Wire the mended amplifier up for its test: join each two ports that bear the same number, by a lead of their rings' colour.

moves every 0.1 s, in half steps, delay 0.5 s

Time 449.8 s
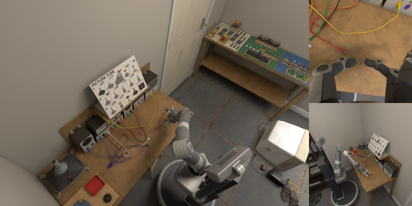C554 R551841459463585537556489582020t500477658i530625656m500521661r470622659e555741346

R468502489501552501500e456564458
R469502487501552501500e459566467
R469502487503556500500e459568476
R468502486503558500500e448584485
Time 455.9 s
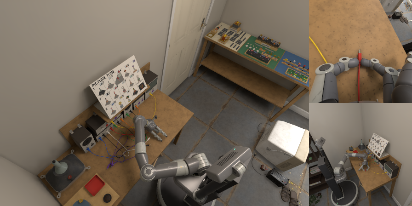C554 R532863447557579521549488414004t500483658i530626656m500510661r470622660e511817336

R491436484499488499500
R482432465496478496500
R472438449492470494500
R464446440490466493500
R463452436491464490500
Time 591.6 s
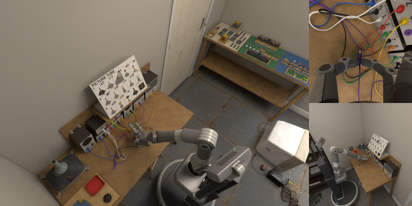C554 R483846412441575530481451585004t500483658i530624658m500511661r470624657e589728359

R495498510503506500500
R488496514506514500500
R482494522511522500500
R479492525514524501500e430542394
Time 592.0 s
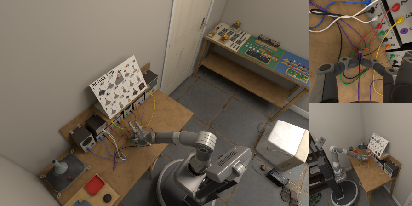C554 R482846414442574534485449585004t500483658i530624658m500511661r470624657e586729354

R479492525511524500500e427554394
R479490527511524500500e424570391
R478492523513522499500
R481492520511520498500
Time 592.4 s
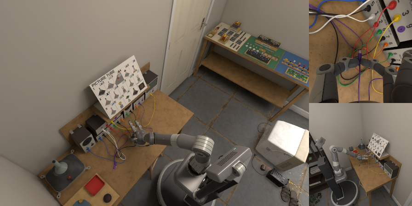C554 R480845416444573540491447584004t500483658i530624658m500511661r470624657e581730347

R481492520510520499500e435592421
R478492520510522499500e438598435
R476490524511522498500e436608445
R475490523513522496500e438610456
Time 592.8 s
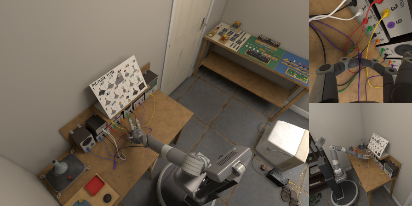C554 R476843422452568555506440579004t500483658i530624658m500511661r470624657e565742324

R475490523510524496500e443602473
R468486527512528495500e437606493
R456482535514534492500e429608517
R449480539516536491500e423602543
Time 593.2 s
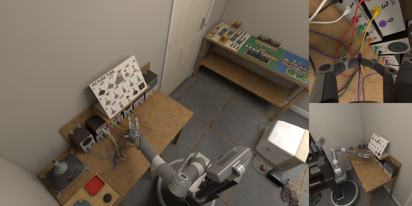C554 R471841427463564567518434573004t500483658i530624658m500511661r470624657e551762305

R446478542514534492500
R446480539510528493500
R459490529507518496500
R475496517
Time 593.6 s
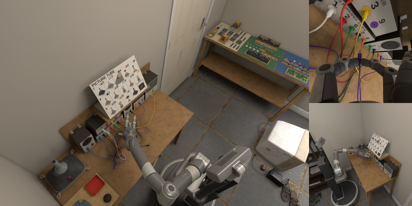C554 R465838433479559578528427562004t500483658i530624658m500511661r470624657e538786299

R488496505
hold
hold
R496496501
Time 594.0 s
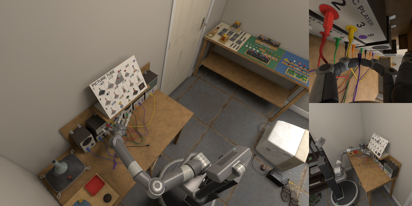C554 R454833441504551586538420546004t500483658i530624658m500510661r470624657e521805312

R494496505497500500500
R494496508
R494494508497498500500
R493494507497498500500
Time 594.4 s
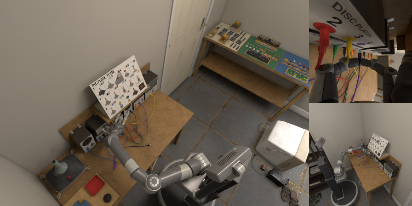C554 R451833444507549587538419543003t500483658i530624658m500510661r470624657e519807317

R493494507497500500500
R491498508
R490498507
R491498505
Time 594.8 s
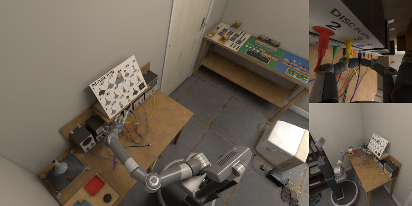C554 R450833445507550586538419544003t500483658i530624658m500510661r470624657e518806319

R493498504
R494498503
hold
hold
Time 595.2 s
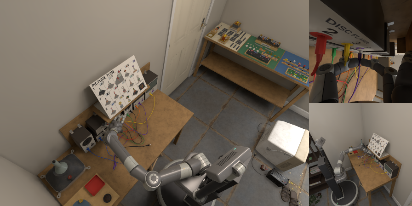C554 R449832446506551586537419546003t500483658i530624658m500510661r470624657e517805321

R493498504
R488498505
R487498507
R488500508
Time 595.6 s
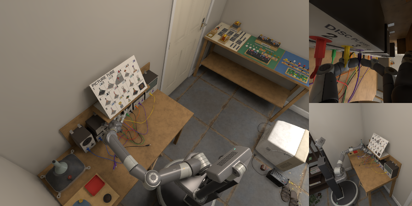C554 R448832447506551586537419546003t500483658i530624658m500510661r470624657e517805322

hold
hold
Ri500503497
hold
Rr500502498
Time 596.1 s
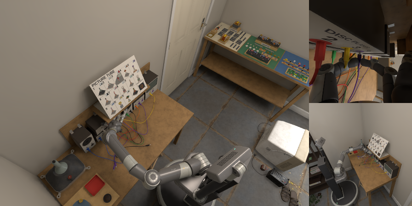C554 R447832448506551586537419546003t500482659i530624658m500509660r470624657e516805323

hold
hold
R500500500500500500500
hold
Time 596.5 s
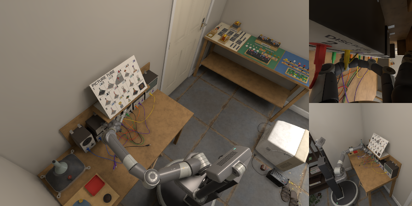C554 R446832448506551586537419546000t500485658i530624658m500502655r470624657e516805324

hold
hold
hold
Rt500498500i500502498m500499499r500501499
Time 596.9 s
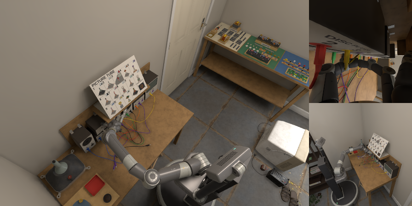C554 R446832448506551586537419546000t500485658i530624658m500502655r470624657e516805324

Rt500491500m500519505
Rt500490500
Rt500491500
Rt500494500
hold
R503500497
R510500493t500499500
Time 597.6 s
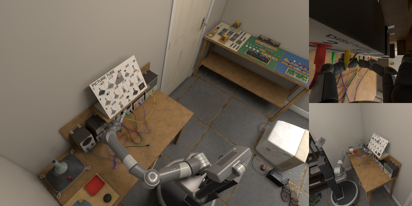C554 R446832448506551586536419546006t500480658i530623658m500509657r470624658e516806324

R521500484t500501500
R532498470t500502500
R541496459t500503500
R540492449t500503500
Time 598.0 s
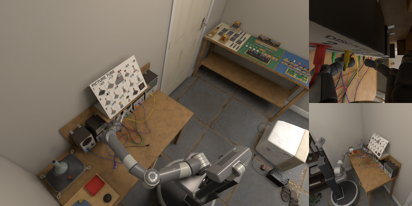C554 R446832448506551586537419546024t500473658i530623659m500520660r470623658e516805324

R534486445
R525480444t500502500
R519478450
R513484464
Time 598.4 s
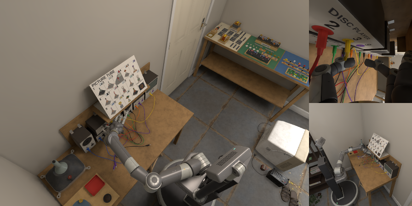C554 R452832443506551586537419546023t500474658i530623659m500521660r470623658e519804318

R508492479
hold
hold
R500500500
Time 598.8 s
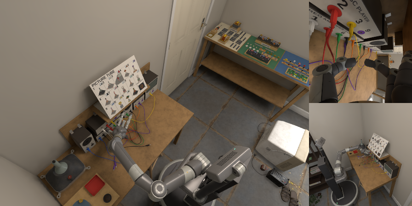C554 R458829433505551586537419546021t500476658i530623659m500521660r470623658e526802306

hold
hold
hold
hold
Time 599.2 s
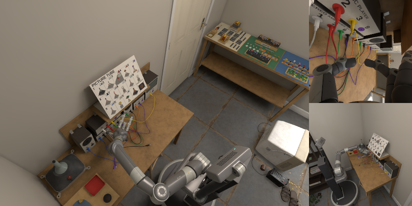C554 R460827427506551586537419546020t500477658i530623659m500521660r470623658e529801302

hold
hold
R501500501
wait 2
R510490496497496503500t500501500i500502498m500499500r500501499
R521486494494488505500t500504500m500495500
R541496498485476511500e554428467
R557516502477466513500t500504500m500495500r500502498e571402470
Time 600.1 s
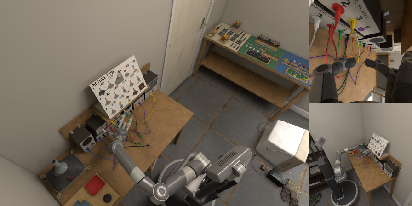C554 R460827427506551586537419546020t500477658i530623659m500521660r470623658e529801302

R561520507477466513500t500504500m500497500e568398489
R552520506480470510500e559402508
R544520506483474508500t500502499i500502498m500495498r500502498e555398528
R542520507483476508500t500501500m500499500e559392546
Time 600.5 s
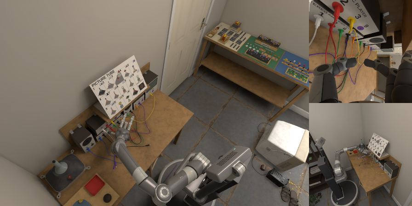C554 R463826427499554584536422551016t500479658i530622659m500518660r470623659e532797300

R541520506481476506500t500502498i500502498m500496498r500502498e561392563
R541518506481476503500t500501500i500503497m500501501r500503497e562396576
R538516506483476502500i500505496r500505496e564402588
R538518506481476503500e565412598
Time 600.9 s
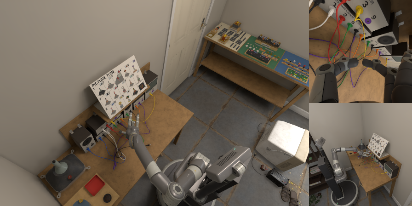C554 R474830428474566571527435571008t500483658i530622659m500514660r470622659e546776297

R541520506481476503500i500504497r500503497e566424605
R545520508480472502500i500501499e566436610
R548522508477470499500e559452609
R548522508477470499500e541468595
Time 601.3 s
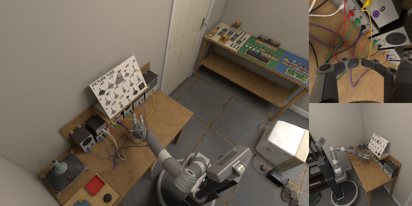C554 R483835429460573555515446583004t500484657i530621660m500512659r470621660e559752311

R542522507480472499500e517484571
R537520504482474498500i500502498e494498549
R535520506483476496500e474506534
R532522506486478497500e463510531
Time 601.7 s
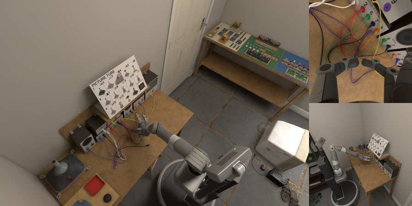C554 R492839430450579535498459591005t500484657i530624657m500513660r470625657e574735334

R525526504489482497500i500503497e467508533
R515526502493488498500e475508529
R508516500
R503506500
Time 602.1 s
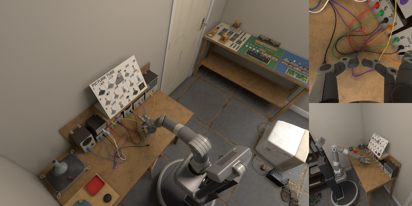C554 R501844431446583512478472593005t500484657i530623659m500513660r470625657e579731350

hold
R500500500499500499500
hold
R500500500500500500500
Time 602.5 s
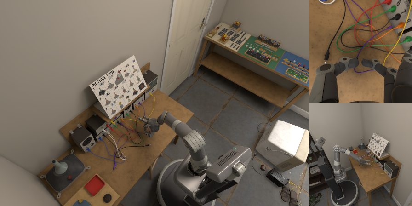C554 R506850431446584500467479592005t500484657i530622659m500513660r470625657e572732357

hold
R496506501
R488514505
R478528509
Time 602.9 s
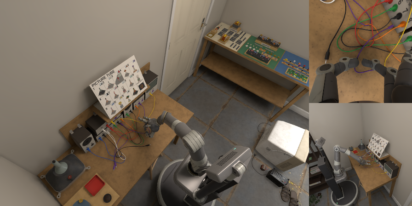C554 R506850431447585499466480592005t500484657i530622659m500513660r470625657e571733357

R474538510
R477544510
R483542508
R491532502
R500520500
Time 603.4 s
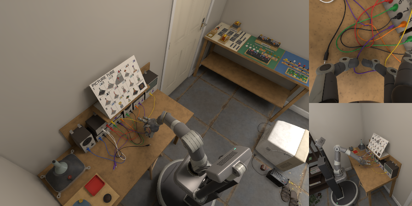C554 R505851432447585499466480592005t500484657i530622659m500513660r470625657e569734358

R508510500
R517502501
R534500501
R547500503
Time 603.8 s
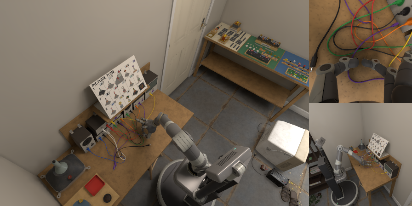C554 R500860434447585499466480592005t500484657i530622659m500513660r470625657e557739361

R555500504t500500501e521490508
R559500505
R559500505
R559500508
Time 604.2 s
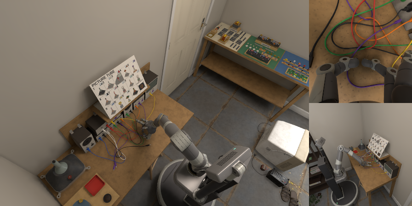C554 R500863434447585499466480592005t500484657i530622659m500513660r470625657e556740362

R558502507
R559502508t500499500
R559500514
R557502518
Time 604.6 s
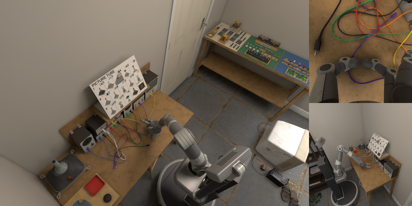C554 R513863435446584499466479592005t500485658i530622659m500513660r470625657e561737364

R551502523
R550500530e493508525
R550502533e490510528
R550502530e494508532
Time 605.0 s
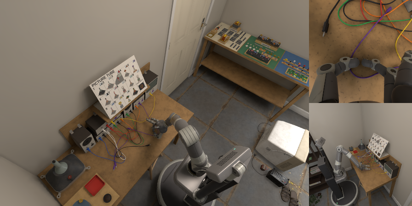C554 R526863436446584499467479592005t500485658i530622659m500513660r470625657e567735367

R551500532e496508534
R550502533t500499501
R550502533
R551500532
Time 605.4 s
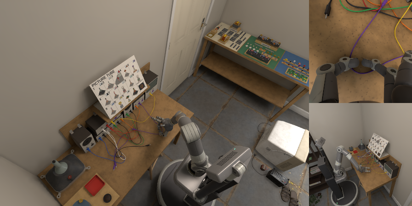C554 R538863442446584499467480592005t500484658i530622659m500513660r470625657e569735372

R547502530
R540502526
R529502520
R518502511
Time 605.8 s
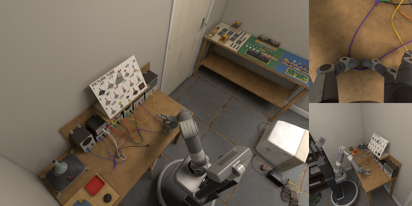C554 R548863449446584499466480592005t500484658i530622659m500513660r470625657e568737380

R507502505
hold
hold
R500494500t500493500m500505500
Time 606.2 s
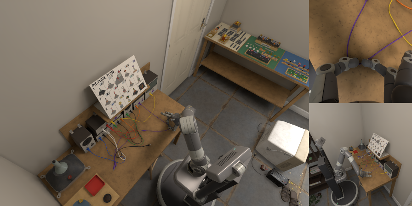C554 R559863455446584499466480592005t500484658i530622659m500513660r470625657e569739387

R500484500t500489501m500508501
R500468500t500489500m500507500e511486476
R499454499t500496500
R499450499
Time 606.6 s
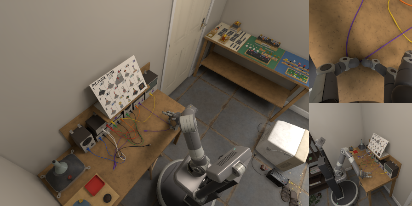C554 R561863457447585499466480592005t500485658i530622659m500513660r470625657e569740389

R500452500t500502500
R500464503
R499478501
R500490500
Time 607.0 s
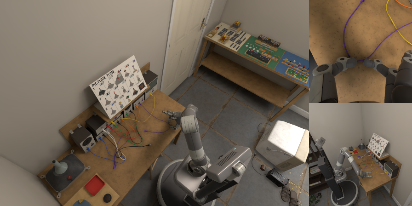C554 R561861457447585499467480592017t500478658i530622659m500518660r470625657e571738387

hold
hold
hold
B500500503
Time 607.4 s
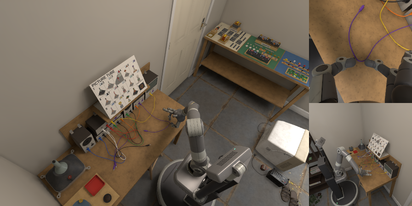C554 R561850457447585499467479592021t500476658i530622659m500521660r470625657e577734380

B500500511
B499500522
R497500500 B498500534
B497500544
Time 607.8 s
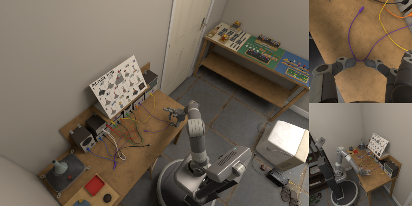C554 R561848457447585499466480592021t500477658i530622659m500521660r470625657e578733379

R499500499 B497500554
B497500561
R499500499 B497500568
B496500573
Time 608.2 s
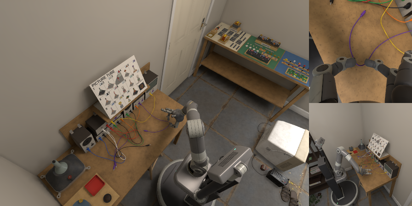C554 R558849455447585497463480591021t500477658i530622659m500521660r470625657e577733378

B496500575
B496500576
B496500576
B496500573
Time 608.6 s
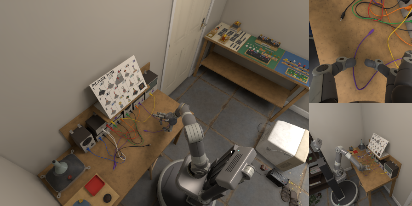C554 R540849441448585488447480583021t500477658i530622659m500521660r470625657e574733370

B496500569
B497500563
B497500555
B497500545
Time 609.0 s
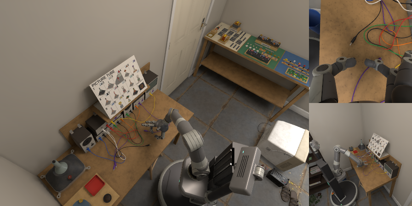C554 R521849420452585476430480568021t500477658i530622659m500521660r470625657e571733359

B498500535
R501500501 B499500524
B499500513
R503498503
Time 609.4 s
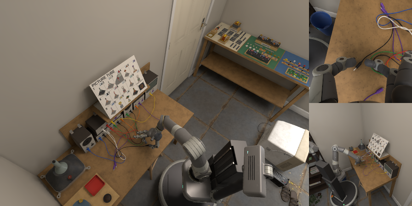C554 R510848398458585467417480552021t500477658i530622659m500521660r470625657e571733348

R501498501
hold
hold
hold
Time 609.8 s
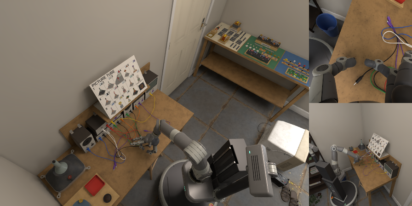C554 R506849387462585463413480544021t500477658i530622659m500521660r470625657e572733342

R501488504500504500500
R504476513499510501500
R510476529496526501500
R512486546494542500500
R516494559493554501500e514496495
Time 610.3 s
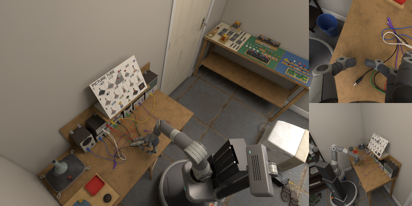C554 R507848387462585463412480544021t500477658i530622659m500521660r470625657e572733342

R518500567494558503500e503500492
R518504570494560503500e493502490
R518504570494560505500e485504487
R520504572494560505500
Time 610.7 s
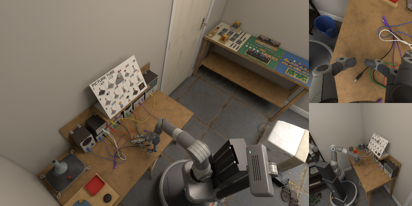C554 R507845390458584466417480553021t500477658i530622659m500521660r470625657e577731342

R519504574495560507500
R519502574495560507500
R520502572497560506500
R516508567498556507500
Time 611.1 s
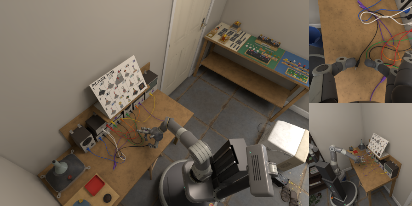C554 R511844405445582482448483584021t500477658i530622659m500521660r470625657e578731341

R510512561500548508500
R502516544500532506500
R495520524501518501500
R494514508
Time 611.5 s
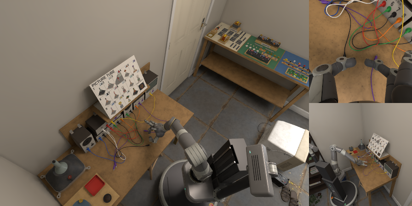C554 R515845421438579505491487599021t500477658i530622659m500521660r470625657e571734338

hold
R500500500
hold
hold
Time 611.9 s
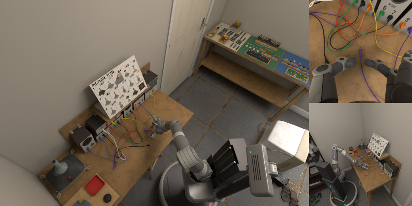C554 R517847435440576525526489596021t500477658i530622659m500521660r470625657e561739336

hold
hold
hold
hold
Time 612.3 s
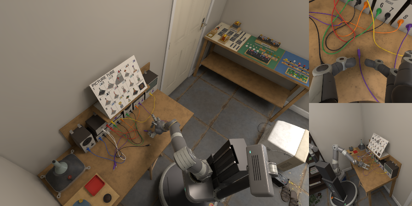C554 R516849436441576528529488595021t500477658i530622659m500521660r470625657e558740336

R499500499
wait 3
R497504500
R491510502
R484520506
R480528510
R475538512
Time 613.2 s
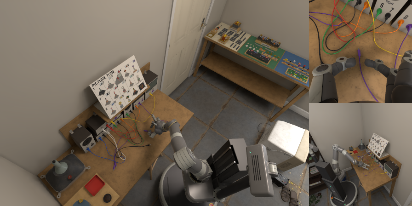C554 R516849436441576528529488595021t500477658i530622659m500521660r470625657e558740335

R473542512
R480542508
R490538504
R497528503
